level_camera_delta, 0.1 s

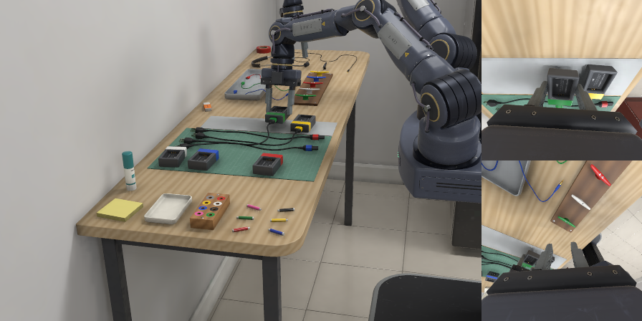R 162 525 2031, 10 96 -24, 93 0 38, 36. L 87 636 1826, -9 96 -25, 93 0 -36, 54. Base. Camera 1484, -2 40 92, 100 4 0

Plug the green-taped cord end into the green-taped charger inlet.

R500500499500500500500 L500515500500500500490 B500500500
